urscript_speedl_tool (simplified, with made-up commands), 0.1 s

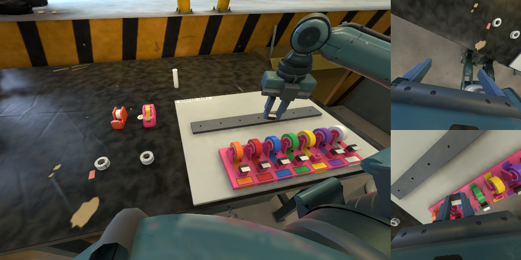R 229 281 351, 0 100 1, 98 0 -18, 24. L -409 105 35, 0 100 0, 93 0 37, 110. Base. Head -22 45. Camera 417, 0 70 71, 100 0 0

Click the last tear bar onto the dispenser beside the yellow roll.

right: speedl(in_tool([-0.137, 0.244, -0.017, 0.06, -0.03, -0.49]), a=5)
right: rq_move(255)
left: speedl(in_tool([0.000, 0.000, 0.000, 0.00, 0.00, 0.00]), a=5)
left: rq_move(0)
set_base([0.000, 0.000, 0.00])
set_head([0.00, 0.00])
